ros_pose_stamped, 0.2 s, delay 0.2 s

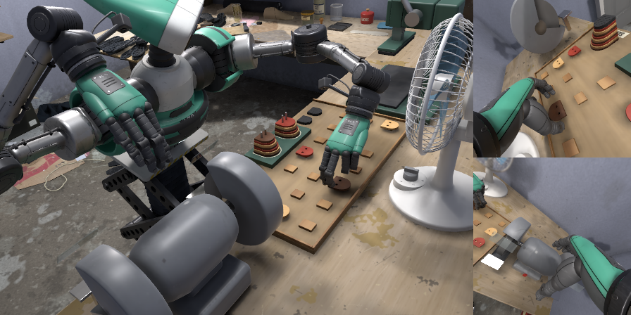R 421 -348 289, -1 0 -100, 100 0 -1, 96, tips 15 -12 123, 21 106 124, 4 106 125, -13 107 122, -28 104 102. L 589 33 53, -2 -2 -100, 0 100 -2, 63, tips 15 -7 124, 24 -85 126, 7 -86 125, -10 -40 66, -22 -39 59. Base. Camera 919 -663 637, -56 61 -57, 78 62 -11
right_pose: {position: {x: 0.4212, y: -0.3475, z: 0.2893}, orientation: {x: -0.707, y: -0.707, z: 0.003, w: 0.002}}
right_gripper: {position: 0.0960}
right_thumb: {thumb_x: 0.0150, thumb_y: -0.0120, thumb_z: 0.1231}
right_index: {index_x: 0.0211, index_y: 0.1056, index_z: 0.1242}
right_middle: {middle_x: 0.0039, middle_y: 0.1063, middle_z: 0.1253}
right_ring: {ring_x: -0.0125, ring_y: 0.1067, ring_z: 0.1216}
right_little: {little_x: -0.0281, little_y: 0.1044, little_z: 0.1022}
left_pose: {position: {x: 0.5886, y: 0.0327, z: 0.0527}, orientation: {x: -0.002, y: -1.000, z: 0.009, w: 0.008}}
left_gripper: {position: 0.0633}
left_thumb: {thumb_x: 0.0149, thumb_y: -0.0074, thumb_z: 0.1245}
left_index: {index_x: 0.0242, index_y: -0.0854, index_z: 0.1255}
left_middle: {middle_x: 0.0066, middle_y: -0.0859, middle_z: 0.1253}
left_ring: {ring_x: -0.0097, ring_y: -0.0400, ring_z: 0.0658}
left_little: {little_x: -0.0217, little_y: -0.0390, little_z: 0.0593}
base: {forward: 0.0000, left: 0.0000, turn_left: 0.000}

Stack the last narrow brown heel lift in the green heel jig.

right_pose: {position: {x: 0.4207, y: -0.3474, z: 0.2896}, orientation: {x: -0.707, y: -0.707, z: 0.003, w: 0.002}}
left_pose: {position: {x: 0.5917, y: 0.0330, z: 0.0523}, orientation: {x: -0.001, y: -1.000, z: 0.009, w: 0.004}}
left_gripper: {position: 0.0636}
left_thumb: {thumb_x: 0.0150, thumb_y: -0.0074, thumb_z: 0.1245}
left_index: {index_x: 0.0242, index_y: -0.0856, index_z: 0.1255}
left_middle: {middle_x: 0.0066, middle_y: -0.0859, middle_z: 0.1254}
left_ring: {ring_x: -0.0097, ring_y: -0.0401, ring_z: 0.0653}
left_little: {little_x: -0.0215, little_y: -0.0390, little_z: 0.0593}
